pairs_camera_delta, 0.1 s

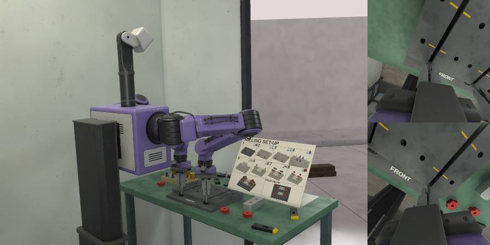R 105 324 1617, 4 99 13, 100 -5 3, 9. L -11 312 1741, 4 99 14, 86 3 -50, 9. Base. Camera 613, -4 -99 -13

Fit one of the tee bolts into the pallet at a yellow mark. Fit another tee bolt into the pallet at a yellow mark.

R: position x=+46 y=-7 z=+42 rotation rx=+0.0 ry=+0.0 rz=+0.0 grip=-9 | L: position x=+46 y=-7 z=+42 rotation rx=-0.1 ry=+0.0 rz=+0.0 grip=-9 | base forward=+0 left=+0 turn_left=+0.0
